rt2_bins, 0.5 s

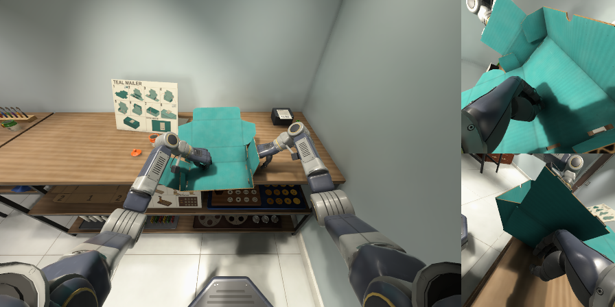R 596 -133 32, 0 14 -99, 0 99 14, 20, tips 15 27 125, 21 63 126, 4 62 125, -12 65 122, -28 65 109. L 599 128 15, 22 1 -98, -11 99 -1, 0, tips 12 -47 121, 21 -43 121, 4 -48 124, -12 -47 120, -27 -52 109. Base. Head 0 45. Camera 112 -1 597, 71 0 -70, 0 -100 0

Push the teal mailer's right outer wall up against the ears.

0 133 121 122 131 128 128 249 128 134 128 128 121 128 128 122 128 128 121 128 128 122 128 128 128 128 128 128 128 255 128 128 128 128 128 128 128 128 128 128 128 128 128 128 128 128 128 128 128 128
